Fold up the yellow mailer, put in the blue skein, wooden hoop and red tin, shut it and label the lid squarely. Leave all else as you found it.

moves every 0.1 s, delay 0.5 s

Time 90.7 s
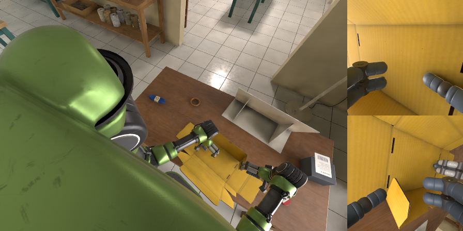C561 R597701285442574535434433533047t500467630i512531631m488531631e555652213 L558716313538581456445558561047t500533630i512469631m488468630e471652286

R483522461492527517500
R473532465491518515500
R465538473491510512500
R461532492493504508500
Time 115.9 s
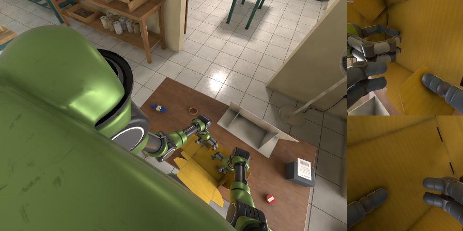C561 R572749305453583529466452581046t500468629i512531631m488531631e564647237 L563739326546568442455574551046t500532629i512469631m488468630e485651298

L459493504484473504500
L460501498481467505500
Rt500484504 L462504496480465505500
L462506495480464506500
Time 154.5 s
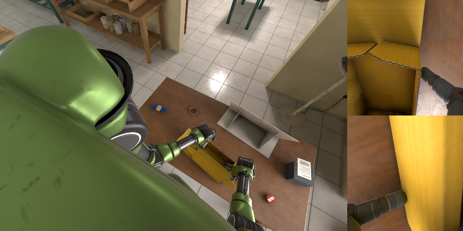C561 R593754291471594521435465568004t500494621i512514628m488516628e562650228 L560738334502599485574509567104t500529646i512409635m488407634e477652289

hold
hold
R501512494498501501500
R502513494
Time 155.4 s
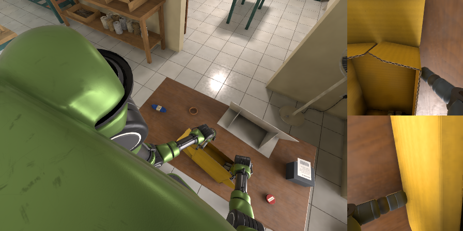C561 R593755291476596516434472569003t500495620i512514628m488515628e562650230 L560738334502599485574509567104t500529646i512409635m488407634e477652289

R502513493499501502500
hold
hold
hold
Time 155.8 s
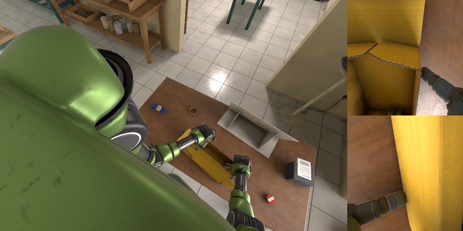C561 R593755291478596515433474569003t500495620i512514627m488515628e563649231 L560738334502599485573509567104t500529646i512409635m488407634e477652289

R502514493
R502515493
hold
R502516493
L497512497
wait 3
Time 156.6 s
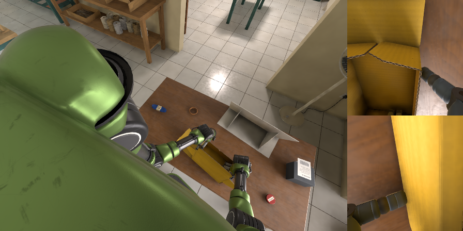C561 R594755292479596515433474569003t500495620i512514627m488515627e563650231 L560738334502599485574509567104t500530646i512409635m488407634e478652289

R501516492499501504500
R501516492500501505500
R500516492501501506500
R500515492502501506500
R500515492502501506500
hold
R500516491501500506500
hold
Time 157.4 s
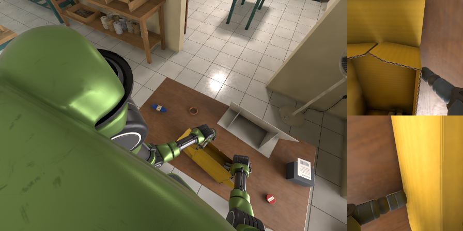C561 R594755292478596516433474569003t500494620i512514627m488515627e563650231 L560738334502599484574509567104t500530646i512409635m488407634e478652289

hold
hold
hold
R501516491500501504500
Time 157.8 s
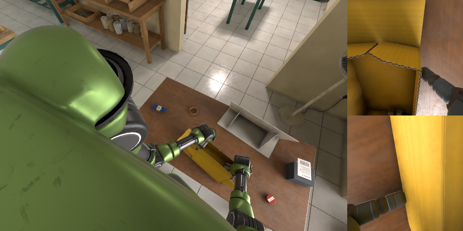C561 R593755291477596517433472569003t500494620i512514627m488515627e563650230 L560738334502599484573509567104t500530646i512409635m488407634e478652289

R501516490498501503500
R502516490497501502500
R502516489497501501500
R502516489497501501500
hold
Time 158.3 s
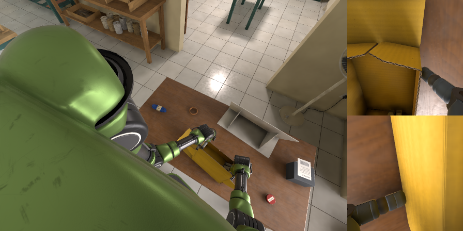C561 R594755291477596517433472568003t500494620i512514627m488514627e563650230 L560738334502599484573509567104t500530646i512409635m488407634e478652289

R502516490497501502500
hold
hold
hold
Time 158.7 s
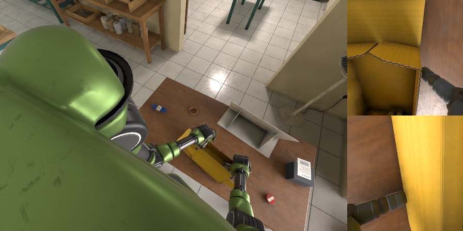C561 R593755292479597515432475569003t500495620i512514627m488515627e563649231 L560738335502599485574509567104t500530646i512409635m488407634e478652290

hold
R501513492t500499503i500492498m500492499
R501509494499501502500t500496504i500495499m500495500
R500505496500500501500t500494505i500496500m500496501
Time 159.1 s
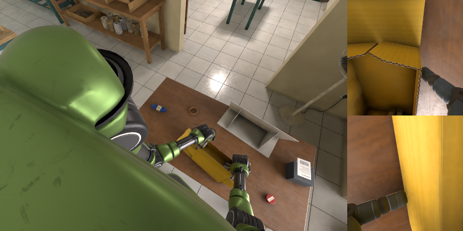C561 R593756292480597514432476570003t500495620i512515627m488516627e563649232 L560738335501599485574509567104t500530646i512409635m488407634e477652290

R500502497t500494504i500497501m500498501
R499500498502499503500i500498501m500498502
R499498499503499506500t500496502m500499501
R499497499505499509500t500496502i500499500m500499501
R499497499505499508500t500499502i500497500m500497500
Rm500498500
Rt500500501i500498500
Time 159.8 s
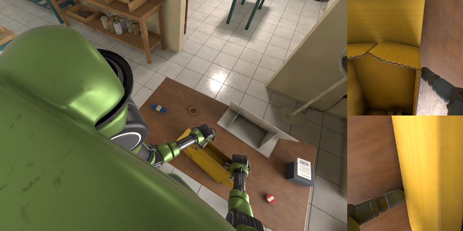C561 R592755291480597514432476570008t500490624i512515628m488516628e561650230 L559738334501599485574510567104t500529646i512408634m488407634e476652289

Rt500501501i500498500m500498500
Ri500498499
R499500500500500500500i500497499 L499500500500500500500
Rt500501500m500497500
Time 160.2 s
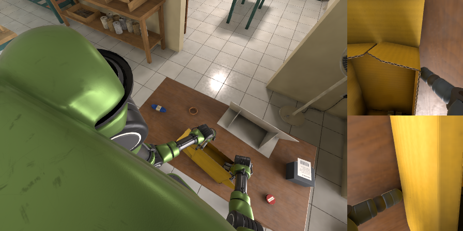C561 R592754291473595518433468567010t500488626i512514629m488515629e561650228 L559738334501599484574510567104t500528646i512408634m488407634e476652289

Rt500501500i500497499 L500500500
R500500499 Li500503501
Rt500502499
Ri500497499m500498499 Li500501500
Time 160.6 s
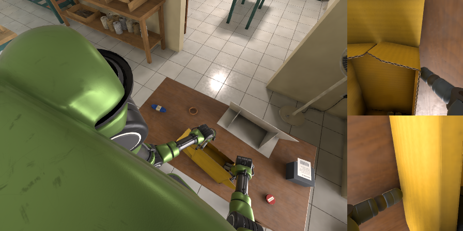C561 R592754291472594519434467567008t500488627i512514630m488514630e561650228 L559739334501599484574510567104t500528646i512408634m488407634e476652289

R500499498502499504500 L498505498503500496500
R500498497505498508500 L497510498505499494500
R500498497505498509500t500502500 L496512497505499494500
R501498497504499507500 Li500504502
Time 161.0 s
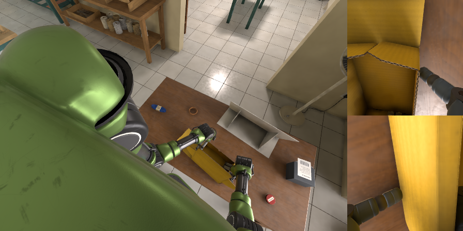C561 R591754291472594519433467567007t500489628i512513630m488513630e560650227 L559738334500599483574512567101t500528646i512412636m488407634e476652289

hold
hold
Rt500503498
R501500499
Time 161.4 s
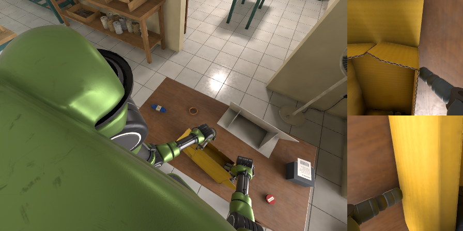C561 R591754291468593521434463566007t500489628i512512630m488513630e561650227 L559738334502599485574509567101t500527646i512410635m488407634e476652288

Li500503502
hold
R500500499500500500500 L500500499500500500500
hold
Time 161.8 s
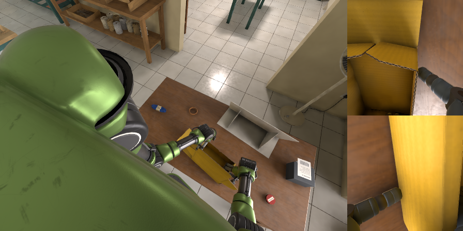C561 R591753291465591522435459564008t500488629i512513631m488513630e561650226 L559738334501599485574510567101t500526646i512409635m488407634e477652289

Li500504502
hold
hold
R499499500501500502500 L497504498503500496500
R500499500502500503500 L495509497504500494500
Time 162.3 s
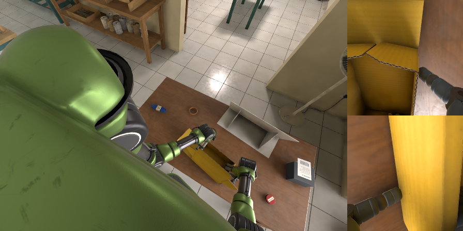C561 R591753291466591522435460564007t500488628i512512631m488513630e561650226 L559739334499599483573512567101t500526646i512409635m488407634e478652290

L494510497504500494500
L494510497
hold
R500500500
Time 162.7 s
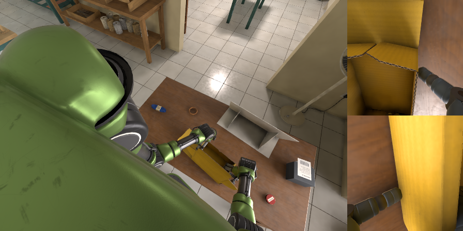C561 R591753291465591522435460564007t500488628i512512630m488513630e561650226 L559738334500599484573511567101t500527646i512409635m488407634e476652289

hold
hold
R499500500500500500500 L499500500500500500500i500503501
hold
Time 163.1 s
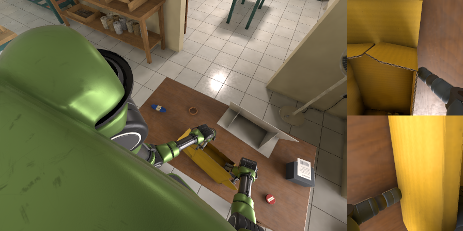C561 R591753291464591523435458564008t500488628i512512630m488513630e561650227 L559738334502599485574509567102t500526646i512408634m488407634e476652289

Ri500498499m500499500 L500499500i500501501
hold
hold
R500499499501500502500 L497505498503500496500
L496510497504500495500
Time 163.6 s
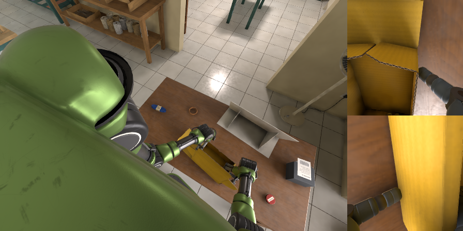C561 R591753291465591522435459564007t500488628i512512630m488513630e561650227 L559738334500599483573511567101t500527646i512409635m488407634e477652289

R500500499501501502500 L495510496504500495500
R500500499 L495510496i500502501
Li500503502
hold
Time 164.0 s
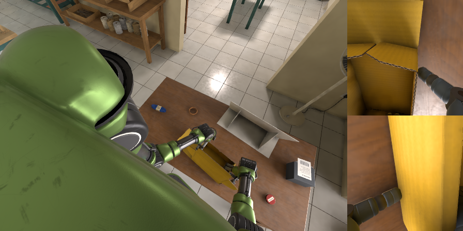C561 R591753291465591522435459564008t500488628i512512630m488513630e561650226 L559738334501599484573510567102t500526646i512408634m488407634e476652289

hold
R500500499500500500500 L500499499500500500500
Li500502501
L500499500
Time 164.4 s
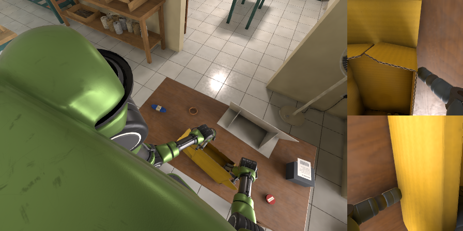C561 R591753291464591523436458564008t500488628i512512631m488513630e562650227 L559739334502599485574508567102t500526646i512406633m488407634e476652289

hold
hold
R500500499501500502500 L498505499503500496500
Rt500504497m500499500 L496509498504500495500
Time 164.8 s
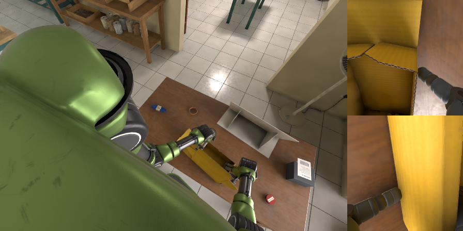C561 R591753291465591522435459564008t500488628i512512631m488513630e561650226 L559739334500599484573511567103t500526646i512406633m488407634e477652289

L496510497
R500500499501500502500 Li500502501
hold
hold
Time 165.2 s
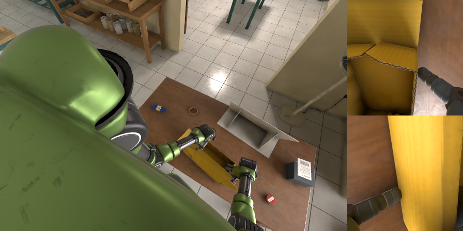C561 R591753291465591522435459564008t500488628i512512631m488513630e561650226 L559738334501599484573510567102t500526646i512406634m488407634e476652289

hold
R500500499500500500500 L500500499500500500500
Li500502501
L500499500
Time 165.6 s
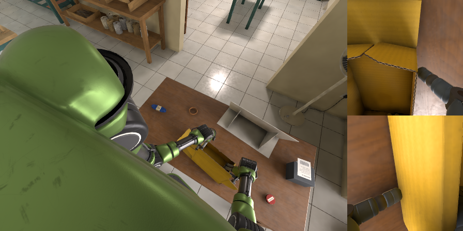C561 R591753291464591522435458564007t500488628i512512631m488513630e562650227 L559739334502599485574508567103t500526646i512404632m488407634e476652289

hold
hold
R500499499501501502500 L497505498503500496500
L496509497504500494500
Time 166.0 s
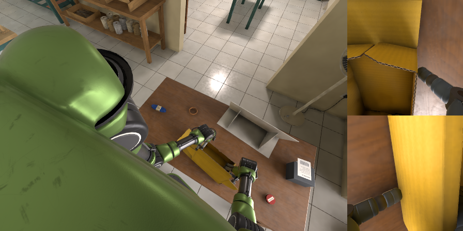C561 R591753291464591522435459564007t500488628i512512631m488513630e562650227 L559739334500599484574511567103t500526646i512405633m488407634e477652289

L495509497
R500500499501500502500
Li500502501
hold
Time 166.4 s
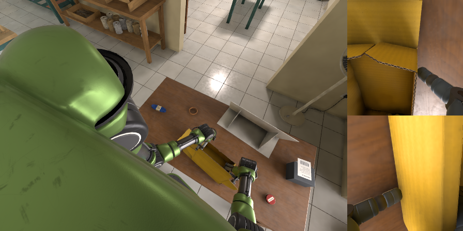C561 R591753291465591522435459564007t500488628i512512631m488513630e561650226 L559739334501599484574510567103t500526646i512406633m488407634e476652289

hold
R500501499t500504498i500497498m500498499
R500502499500501500500t500508496i500494497m500495498 Li500501501
R500504498t500510494i500492495m500493497
